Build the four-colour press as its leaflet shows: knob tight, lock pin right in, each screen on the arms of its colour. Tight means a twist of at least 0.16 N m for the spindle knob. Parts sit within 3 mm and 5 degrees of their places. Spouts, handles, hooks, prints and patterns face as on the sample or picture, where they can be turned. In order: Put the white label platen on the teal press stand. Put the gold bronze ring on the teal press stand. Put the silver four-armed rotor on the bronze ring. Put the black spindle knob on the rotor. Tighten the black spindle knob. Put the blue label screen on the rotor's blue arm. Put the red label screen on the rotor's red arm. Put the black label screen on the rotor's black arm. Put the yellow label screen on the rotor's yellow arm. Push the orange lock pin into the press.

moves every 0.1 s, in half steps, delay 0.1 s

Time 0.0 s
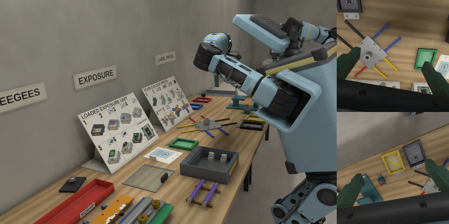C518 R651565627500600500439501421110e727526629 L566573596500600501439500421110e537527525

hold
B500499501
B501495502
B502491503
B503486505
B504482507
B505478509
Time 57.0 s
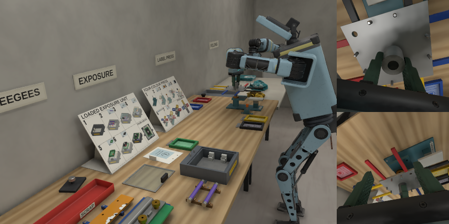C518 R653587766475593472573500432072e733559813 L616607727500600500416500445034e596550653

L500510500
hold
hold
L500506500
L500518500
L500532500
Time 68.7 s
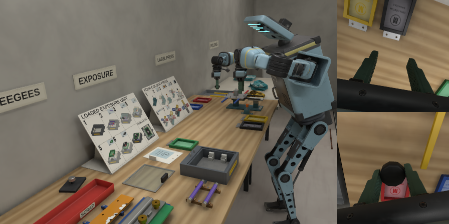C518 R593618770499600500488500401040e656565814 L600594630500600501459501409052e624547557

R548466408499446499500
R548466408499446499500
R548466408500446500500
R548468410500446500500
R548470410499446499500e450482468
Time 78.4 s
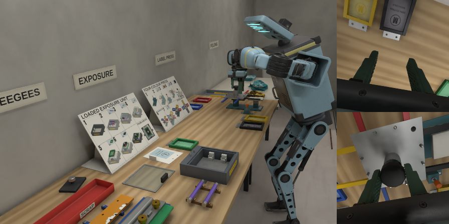C518 R618612726500600499587500450041e635561801 L600594630500600501459501409052e624547557

R499500501500586500500
R499500501500602500500e500492500
R499500501500606500500
R500500500500606500500
R500500500500606500500
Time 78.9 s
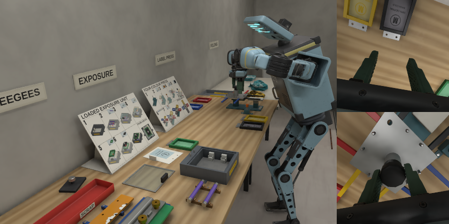C518 R618612727500600500531500405041e635560801 L600594630500600501459501409052e624547557

R500500500500606500500e501494501
R500500500500606500500
R499500499500606500500
R499498499499606501500e500492497
R499498499499606501500
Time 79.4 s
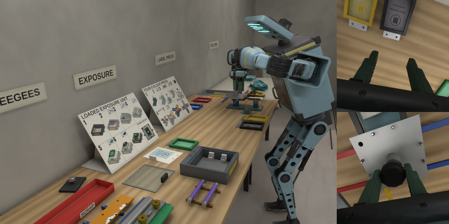C518 R618612727500600500436500423041e635560801 L600594630500600501459501409052e624547557

R499498499500606500500
R499498499499606501500e501492499
R499498499499606501500
R497498497499608501500
R497498497499608501500e500494500
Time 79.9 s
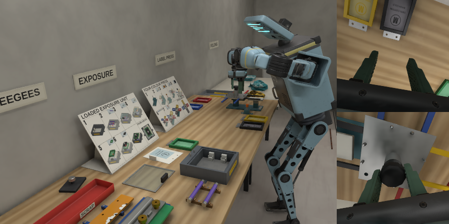C518 R618612727500600500403500523041e636558801 L600594630500600501459501409052e624547557

R497498497499606501500
R496498499499606501500
R496498499500606500500e501492501
R496498499501606501500
R496498499500606503500
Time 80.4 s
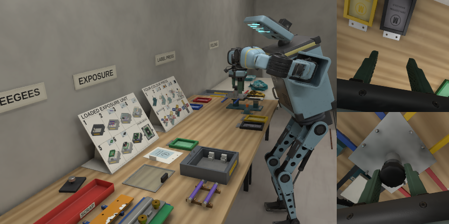C518 R618612727501600500459501591041e636557801 L600594630500600501459501409052e624547557

R496498499500606503500
R496498499500606500500e500490500
R494498500500608500500
R496498501501606501500
R496498501501606501500
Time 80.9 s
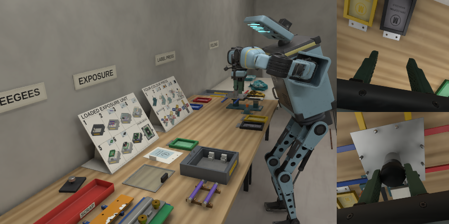C518 R618612726501600499556500583041e636556801 L600594630500600501459501409052e624547557

R496498501501606501500e500492500
R496498501501600501500
R496498501501562501500
hold
R497498503500504500500
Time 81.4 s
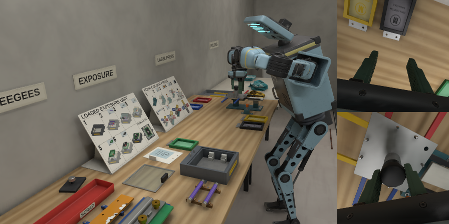C518 R618612726500600500599500512041e636555801 L600594630500600501459501409052e624547557

hold
R497498503500500500510
R497498503501498501508
R499498501
hold
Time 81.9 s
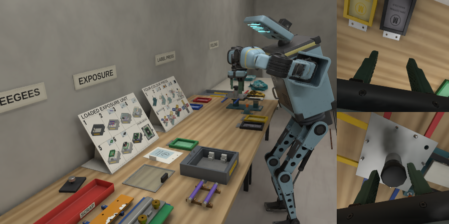C518 R617612727500600500600500510050e636555801 L600594630500600501459501409052e624547557

R501500499500492500500
R501500499500456500500
R500500500500416500500e501500501
R500500500500398500500
R500500500500394500500
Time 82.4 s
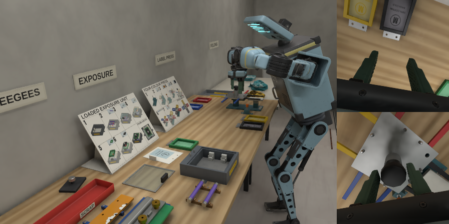C518 R618611727499600500586501551049e636555801 L600594630500600501459501409052e624547557

R500500500501392499500e499504501
R500500500500394500500
R500500500500394500500
R500500500500394500500e500500500
R500500500500394500500
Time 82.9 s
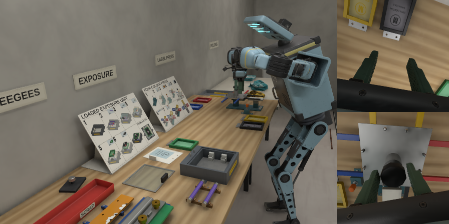C518 R618612727500600499513501599049e636557801 L600594630500600501459501409052e624547557

R500500500500394500500
R500500500500394500500
R500500500500394500500e500500500
R500500500501394501500
R500500500501394501500
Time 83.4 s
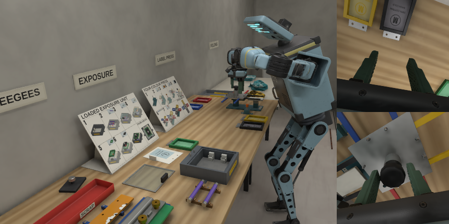C518 R618612727500600499423501563049e636557801 L600594630500600501459501409052e624547557

R500500500500394500500
R500500500500394500500e501500501
R500500500500394500500
R500500500500394500500
R500500500501394499500
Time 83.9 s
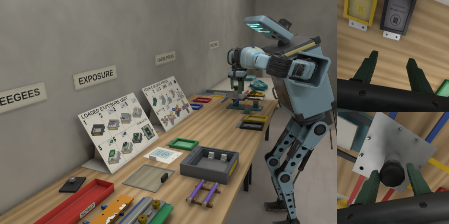C518 R618612727500600499409500459049e635559801 L600594630500600501459501409052e624547557

R499500501500394500500e500502497
R500500500500394500500
R500500500500394500500
R500502500500394500500e499500496
R500500500501394501500
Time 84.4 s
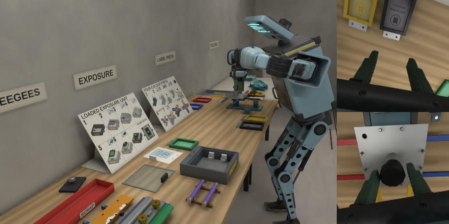C518 R618612727500600499477499403049e635560801 L600594630500600501459501409052e624547557

R500498500501394501500
R500500500500394500500
R500500500500396500500e500500500
R500500500501402499500
R500500500501438499500
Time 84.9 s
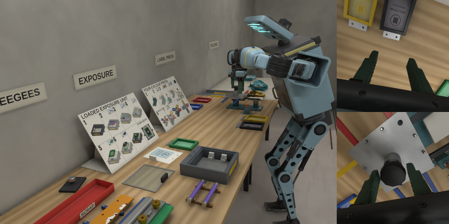C518 R618612727500600499570500428049e635561801 L600594630500600501459501409052e624547557

R500500500500478500500
hold
hold
R500500500500502500488
hold
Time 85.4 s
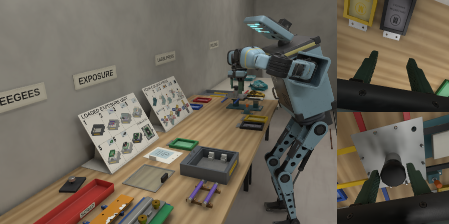C518 R618612727500600500587500450049e635561801 L600594630500600501459501409052e624547557

hold
R499500501500500500493
R499500501500508500500
R499500501500544500500
R499500501500584500500
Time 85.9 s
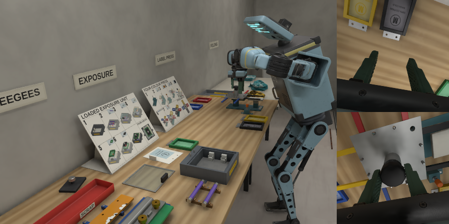C518 R618612727500600500583500444041e635561801 L600594630500600501459501409052e624547557

R499500501500604500500e501492499
R499500501500608500500
R499500499500606500500
R499500499500606500500e500494503
R499500499499606501500
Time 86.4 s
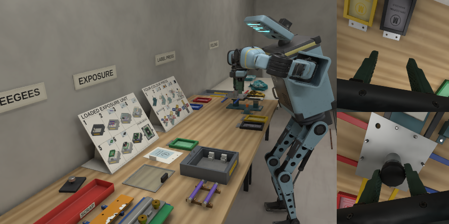C518 R618612727500600500501500400041e635560801 L600594630500600501459501409052e624547557

R499500499500606500500
R499500499500606500500
R499500499499606501500e503492503
R499500499500606500500
R499500499500608500500
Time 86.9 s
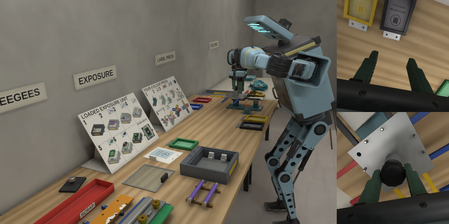C518 R618612727500600500416500446041e636559801 L600594630500600501459501409052e624547557

R499500499499606501500e501492499
R499500499499606501500
R499500499500606500500
R497500497500606500500
R497498497499606501500e501494501
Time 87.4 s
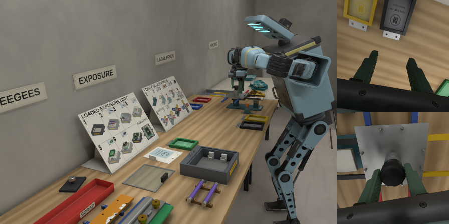C518 R618612727501600500414501552041e635558801 L600594630500600501459501409052e624547557

R496498499499606501500
R496498499501606501500
R496498499501608501500e500492503
R496498499499608501500
R496498499500606503500
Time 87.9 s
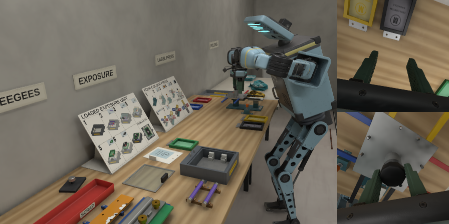C518 R618612727501600500489501599041e636557801 L600594630500600501459501409052e624547557

R497498500501606501500e500492500
R497498500499606501500
R497498500500606500500
R497498500500606500500e500490500
R497498500501606501500
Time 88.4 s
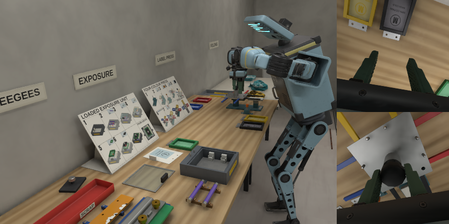C518 R618612726500600499578500563041e636556801 L600594630500600501459501409052e624547557

R497498500501600501500
R497498500500562500500
R497498500500522500500
hold
hold
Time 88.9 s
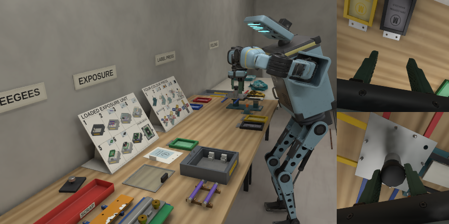C518 R618612726500600500600500509041e636555801 L600594630500600501459501409052e624547557

R497498500499498501510
R497498500499498501508
R499498501
hold
R501500501500492500500
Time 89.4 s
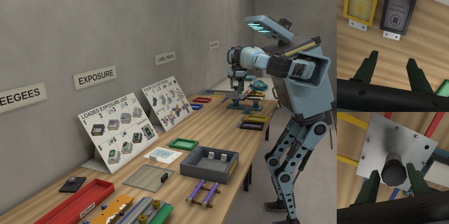C518 R617612727500600499600500510049e636555801 L600594630500600501459501409052e624547557

R500500500501456499500
R500500500501416499500e497498497
R500500500500398500500
R500500500500394500500
R500500500500394500500
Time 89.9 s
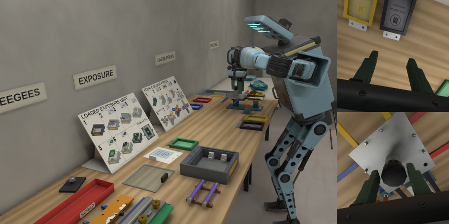C518 R617612727500600500575500567049e636555801 L600594630500600501459501409052e624547557

R501500499500394500500e499502499
R501502499500394500500
R500500500500394500500
R500500500500394500500e500500500
R500500500500394500500
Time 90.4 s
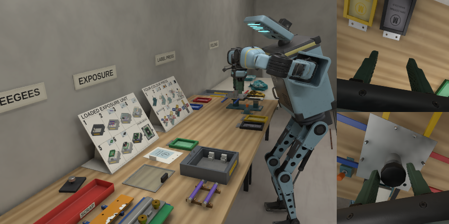C518 R618612727500600500483500599049e635557801 L600594630500600501459501409052e624547557

R500500500500394500500
R500500500500394500500
R500500500500394500500e500500500
R500500500500394500500
R500500500500394500500
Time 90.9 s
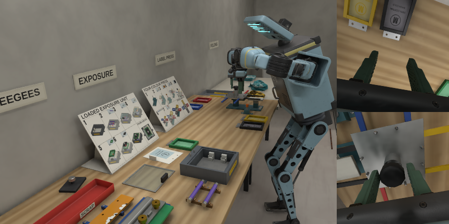C518 R618612727500600500408500538049e635558801 L600594630500600501459501409052e624547557

R500500500500394500500
R500500500500394500500e501500501
R500500500500394500500
R500500500500394500500
R500500500500394500500
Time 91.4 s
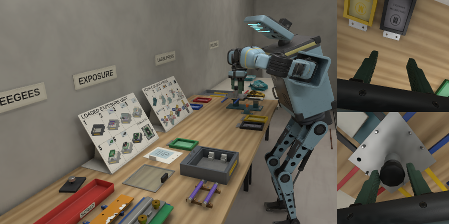C518 R618612726500600500419500442049e635559801 L600594630500600501459501409052e624547557

R499500501500394500500e500500500
R499500501500394500500
R500500500500394500500
R500500500500394500500e499500496
R500500500501394501500
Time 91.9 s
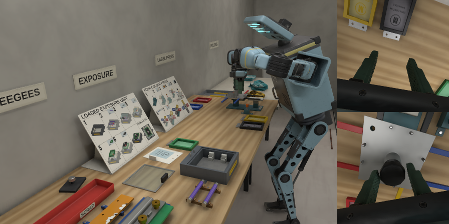C518 R618612727500600499506499400049e636560801 L600594630500600501459501409052e624547557

R500500500501394501500
R500500500500394500500
R500500500500402500500e500500497
R500500500500440500500
R500500500500478500500
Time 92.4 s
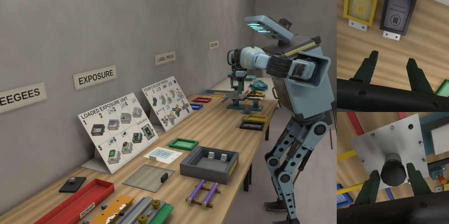C518 R617611727500600499585500448049e636561801 L600594630500600501459501409052e624547557

hold
R500500500
R500500500500502500488
hold
hold
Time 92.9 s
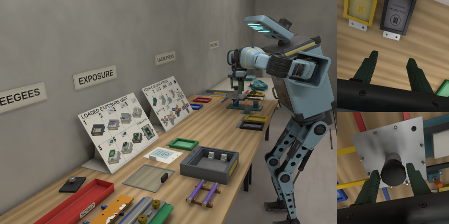C518 R618612726500600499586500449041e636561801 L600594630500600501459501409052e624547557

R499500501500500500493
R499500501500508500500
R499500501501544501500
R499500501500584500500
R499500501500604500500e500494500
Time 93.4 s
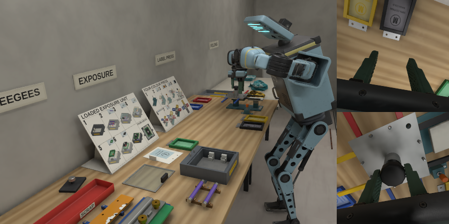C518 R618612727500600499572500431041e635561801 L600594630500600501459501409052e624547557

R499500501500606500500
R500500500500606500500
R500500500500606500500e500494500
R500500500500606500500
R499500499500606500500
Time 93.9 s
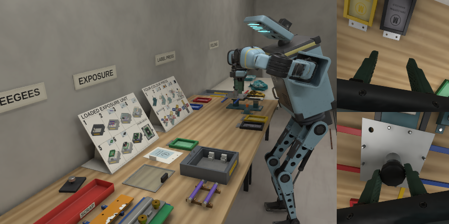C518 R618612727500600500480500402041e635560801 L600594630500600501459501409052e624547557

R499498499500606500500e499494499
R499498499500606500500
R499498499500606500500
R499498499499608501500e501492501
R499498499499606501500
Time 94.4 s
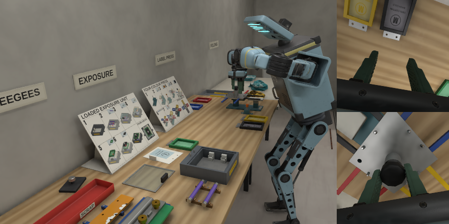C518 R618612727500600500406500465041e635559801 L600594630500600501459501409052e624547557

R499498499500606500500
R499498499499606501500e501494499
R497498497499606501500
R497498497499606501500
R496498499499608501500e501494501
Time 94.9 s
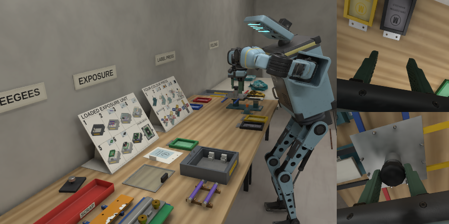C518 R618612727500600500420500560041e636558801 L600594630500600501459501409052e624547557

R496498499500606500500
R496498499500606500500
R496498499499606501500e501492499
R496498499500606503500
R496498499500606503500
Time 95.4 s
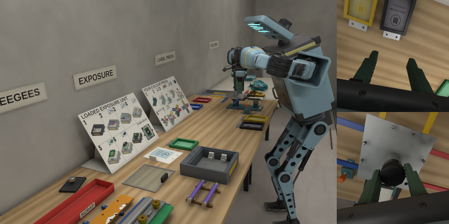C518 R618612727501600500509500600041e636557801 L600594630500600501459501409052e624547557

R497498500499606501500e501496499
R496498501500608500500
R496498501500606500500e501488499
R496498501501606501500
R496498501501600501500
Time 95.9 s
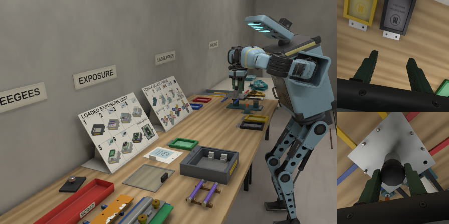C518 R618612726501600499589500546041e636555801 L600594630500600501459501409052e624547557

R496498501501562501500
R497498500500522500500
hold
hold
R499498501501498501510
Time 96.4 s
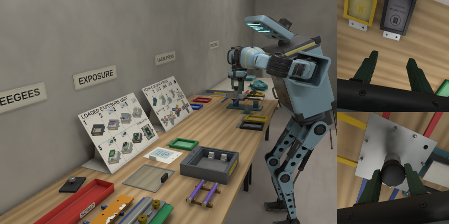C518 R618612726500600500600500509041e636555801 L600594630500600501459501409052e624547557

R499498501501498501508
R499498501500500500500
hold
R500500500500474500500
R501500499500430500500
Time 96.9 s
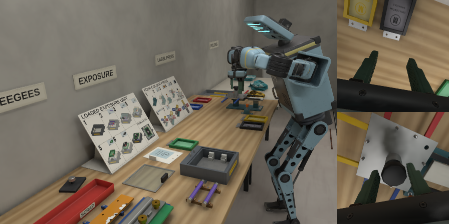C518 R617612727500600500599500517049e636555801 L600594630500600501459501409052e624547557

R501500499500400500500e500502500
R500500500500390500500
R500500500500390500500
R500500500500390500500e500502500
R500500500500390500500
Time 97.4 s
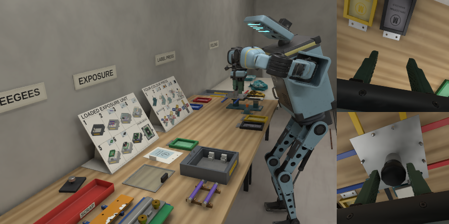C518 R618612726500600499548501588049e636556801 L600594630500600501459501409052e624547557

R500500500500390500500
R500500500500390500500
R500500500501390501500e499500499
R500500500501390501500
R500500500500390500500
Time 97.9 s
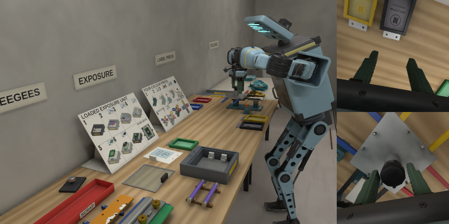C518 R618612727500600500448500585049e636557801 L600594630500600501459501409052e624547557

R500500500500392500500e500502500
R499500501500392500500
R500500500500390500500
R500500500500390500500
R500500500500390500500e500500497
